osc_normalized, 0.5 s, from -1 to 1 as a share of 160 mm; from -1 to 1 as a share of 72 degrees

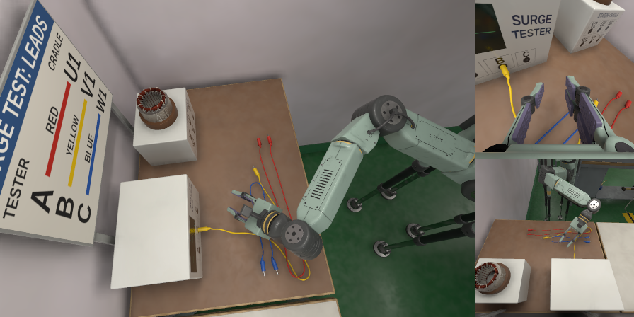R 877 -215 950, 38 -69 -62, -74 -63 24, 39. Base. Camera 909 -29 1660, -11 -41 -91, -93 37 -5

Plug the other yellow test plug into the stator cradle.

[-0.363, -0.229, -0.119, -0.031, 0.075, -0.429, 0.36, 0.000, 0.000, 0.000]
